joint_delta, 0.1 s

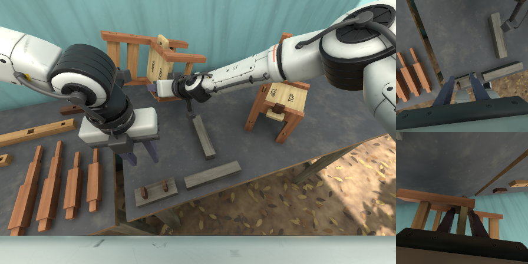R joints 96 -1 -131 72 4 -16 -39, 644 157 115, 61 63 -49, -52 78 35, 39. L joints 123 36 -124 130 -80 63 93, 338 140 134, 5 -2 -100, 15 -99 2, 46. Torso joints 385. Base. Head 0 54. Camera 144 0 524, 58 0 -81, 0 -100 0

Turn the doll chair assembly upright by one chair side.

R477502556509513471533490 L497499466566461474635500 T501 B500500500 E500500
